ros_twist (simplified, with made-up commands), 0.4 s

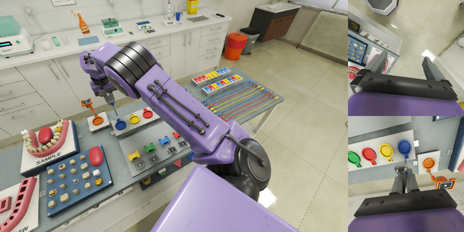R 658 -294 168, 7 -4 -100, 38 92 -1, 12. L 381 448 342, 0 0 -100, 0 100 0, 94. Base. Head -53 48. Camera 99 -62 650, 40 -53 -75, -80 -61 0

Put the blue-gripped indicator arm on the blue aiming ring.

right_twist: {linear: {x: 0.000, y: 0.000, z: 0.001}, angular: {x: 0.00, y: 0.00, z: 0.00}}
right_gripper: {position: 0.000}
left_twist: {linear: {x: 0.000, y: 0.000, z: 0.000}, angular: {x: 0.00, y: 0.00, z: 0.00}}
left_gripper: {position: 0.094}
cmd_vel: {linear: {x: 0.000, y: 0.000}, angular: {z: 0.000}}
head: {pan: 0.00, tilt: 0.00}
